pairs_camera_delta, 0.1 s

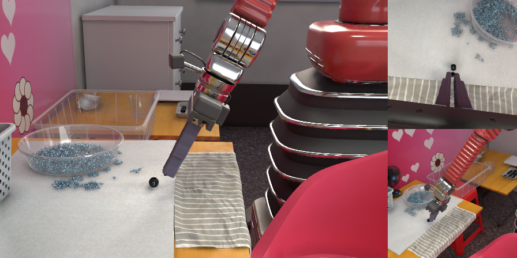R -44 75 923, -45 85 28, 1 -31 95, 8. Camera 504, 1 -95 -31

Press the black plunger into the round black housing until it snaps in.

position x=-3 y=+1 z=+1 grip=-8
